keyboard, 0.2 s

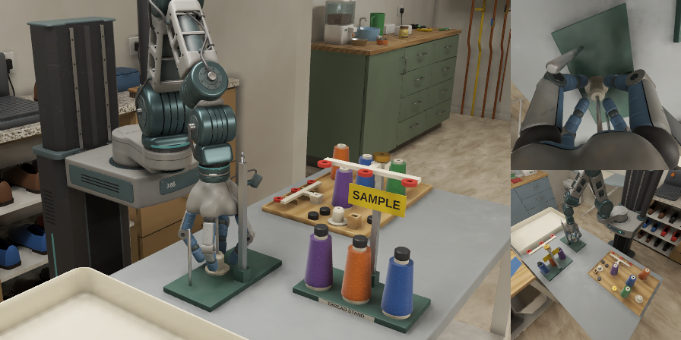R -69 546 1063, 2 100 -2, -17 -2 -99, 45, tips 0 -32 158, 32 0 157, 0 32 158, -31 0 157. Base. Camera 1398, 0 33 94, 100 -1 0

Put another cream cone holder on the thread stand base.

> r19 x1
